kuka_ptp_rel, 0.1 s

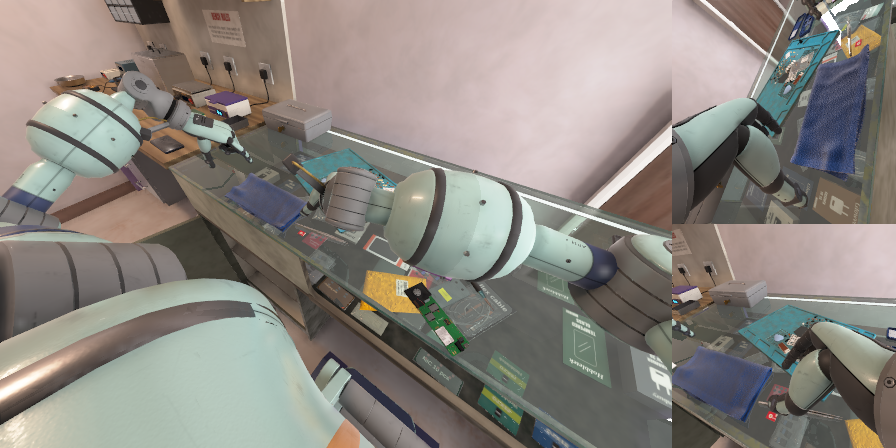R joints 81 -10 -87 103 35 -74 122, 373 314 98, -10 63 -77, 99 15 -1, 26, tips 15 18 124, 15 75 125, 6 44 75, -10 40 66. L joints 134 112 -112 96 103 -78 -61, 374 614 92, 20 16 -97, -73 69 -4, 60, tips 14 4 125, 14 -98 125, 7 -43 74, -10 -40 66. Torso joints 321. Camera 111 49 416, 55 42 -72, 60 -80 -1

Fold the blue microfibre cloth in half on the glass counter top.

R: GRIP(26.3)
L: PTP_REL {A1 0.02, A2 0.31, A3 -0.58, A4 0.76, A5 1.38, A6 0.10, A7 -3.61}
L: GRIP(60.4)
